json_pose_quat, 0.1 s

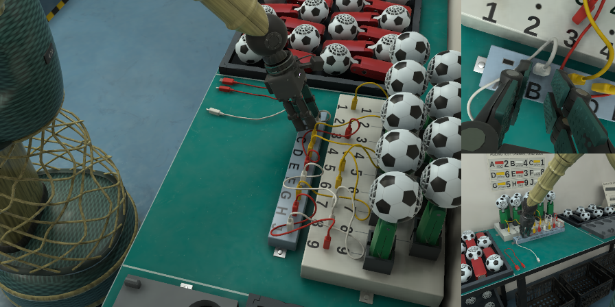R 858 -175 63, 40 -8 -91, -19 -98 1, 27. Camera 798 -1071 889, -9 68 -73, 100 8 -5
{"arm": {"position": [0.858, -0.175, 0.063], "rotation": [0.023, 0.973, -0.094, 0.209], "gripper": 0.027}}

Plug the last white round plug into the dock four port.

{"arm": {"position": [0.858, -0.174, 0.065]}}
